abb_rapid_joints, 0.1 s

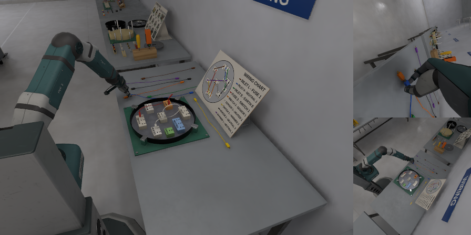R joints 26 54 88 -5 -40, 668 -305 31, 3 -45 -89, 100 10 -2, 2, tips 14 35 125, 16 59 125, 7 45 64. Torso joints 625. Base. Camera -468 -317 766, 74 -19 -65, -25 -97 0
MoveAbsJ [25.8,53.6,87.8,-5.0,-40.5], vmax, fine, tool0;
g_MoveTo 1.7;
Set_thumb [14.1,35.0,124.8];
Set_index [16.0,58.8,125.3];
Set_middle [6.8,44.7,64.1];
Set_torso [625.4];
Set_base [0.0,0.0,0.0];

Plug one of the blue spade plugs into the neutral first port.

MoveAbsJ [24.8,59.2,76.6,0.3,-40.4], vmax, fine, tool0;
g_MoveTo 0.0;
Set_thumb [15.1,43.6,122.2];
Set_index [17.0,51.3,122.8];
Set_middle [6.8,44.8,64.4];
Set_base [0.1,0.0,0.0];
